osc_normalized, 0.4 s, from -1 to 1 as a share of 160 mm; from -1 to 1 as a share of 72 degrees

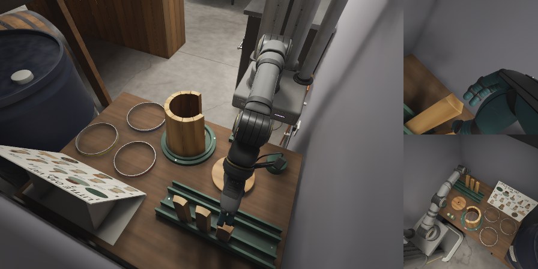R 698 62 1040, -4 0 -100, 100 0 -4, 32, tips 13 17 104, 20 61 105, 5 61 105. Base. Camera 895 71 1557, -57 -25 -78, -42 91 2

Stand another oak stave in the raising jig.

[0.039, 0.015, -0.111, 0.001, -0.003, 0.003, 0.20, 0.000, 0.000, 0.000, 0.000, 0.000, 0.000, 0.000, 0.000, 0.000, 0.000, 0.000, 0.000]
